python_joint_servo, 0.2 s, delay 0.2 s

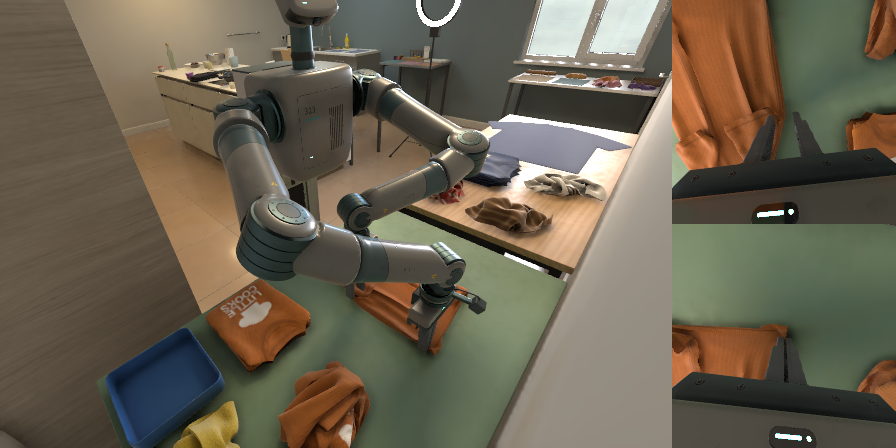R joints 85 29 -114 95 83 -65 68, 604 -158 19, 0 0 -100, 0 -100 0, 2. L joints 79 -7 -105 103 76 -80 113, 385 -163 55, 0 0 -100, 0 -100 0, 34. Torso joints 719. Base. Camera 782 -616 699, -59 57 -57, 72 70 -4
right.servo_j([1.486, 0.511, -1.982, 1.650, 1.446, -1.131, 1.180])
right.gripper.move(0.002)
left.servo_j([1.372, -0.127, -1.831, 1.797, 1.322, -1.393, 1.973])
left.gripper.move(0.034)
torso.move(0.719)
base.move(0.000, 0.000, 0.000)

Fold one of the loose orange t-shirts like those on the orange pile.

right.gripper.move(0.000)
left.servo_j([1.326, -0.132, -1.871, 1.764, 1.264, -1.364, 1.967])
